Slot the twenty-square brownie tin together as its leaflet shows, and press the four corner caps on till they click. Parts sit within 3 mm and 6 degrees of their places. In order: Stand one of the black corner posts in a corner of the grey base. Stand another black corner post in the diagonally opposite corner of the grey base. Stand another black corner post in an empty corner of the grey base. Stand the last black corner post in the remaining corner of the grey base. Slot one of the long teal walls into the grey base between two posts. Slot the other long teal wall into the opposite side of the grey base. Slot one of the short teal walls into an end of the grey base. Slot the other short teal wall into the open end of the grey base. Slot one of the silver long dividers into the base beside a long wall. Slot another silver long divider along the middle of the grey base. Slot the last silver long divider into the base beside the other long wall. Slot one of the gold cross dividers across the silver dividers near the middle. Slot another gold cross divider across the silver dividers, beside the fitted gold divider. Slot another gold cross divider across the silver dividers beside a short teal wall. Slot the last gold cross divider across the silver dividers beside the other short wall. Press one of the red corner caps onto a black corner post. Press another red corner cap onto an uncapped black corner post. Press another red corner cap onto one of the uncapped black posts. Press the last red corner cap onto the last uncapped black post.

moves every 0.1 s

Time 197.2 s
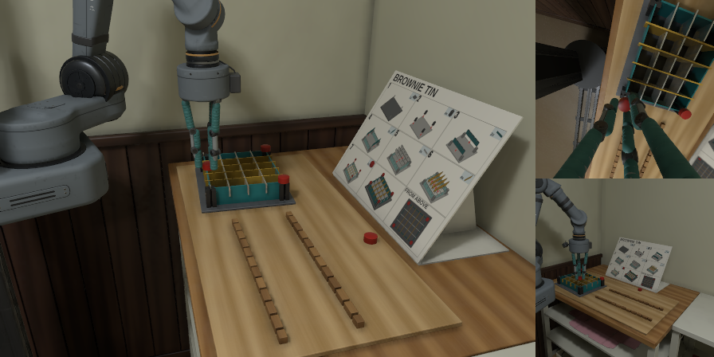C523 R470586468499600500532500595024e425474476

R501514500
R501519500
R501521500500500500500
R500518500
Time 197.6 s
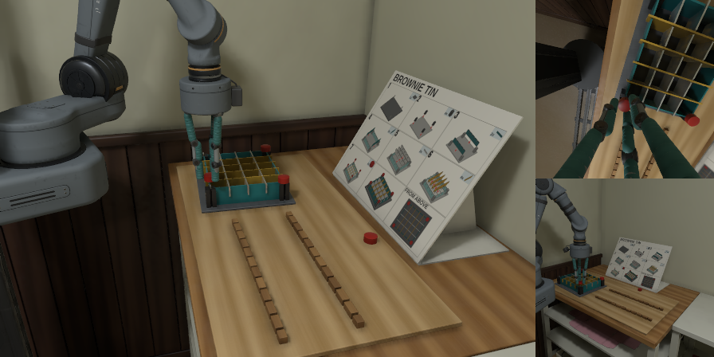C523 R470594468499600500533500595024e432476475

R500512500
R500509500
R500509500
Re502505501
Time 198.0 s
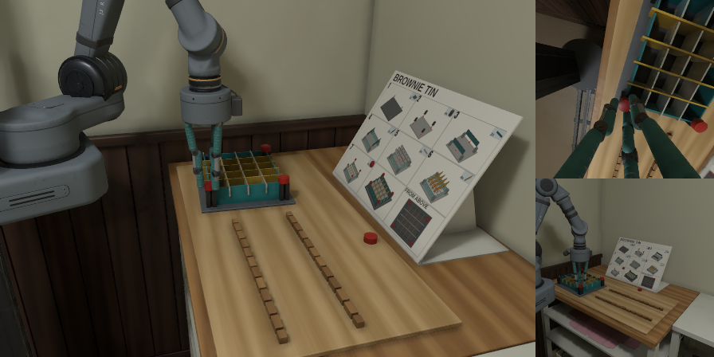C523 R470598468499600500533500595024e436477474

hold
hold
hold
R501502500
